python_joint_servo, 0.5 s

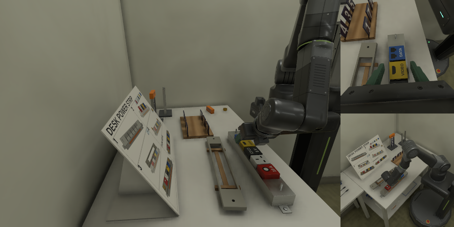R joints -60 56 91 -20 73 -16, 359 255 70, -1 -67 -74, -100 2 0, 64. Torso joints 489. Base. Camera 651 807 418, -1 -93 -37, -100 3 -6
arm.servo_j([-1.051, 0.969, 1.593, -0.344, 1.268, -0.279])
arm.gripper.move(0.064)
torso.move(0.489)
base.move(0.000, 0.000, 0.000)

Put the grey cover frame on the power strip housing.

arm.servo_j([-0.898, 0.870, 1.498, -0.057, 1.368, 0.040])
arm.gripper.move(0.078)
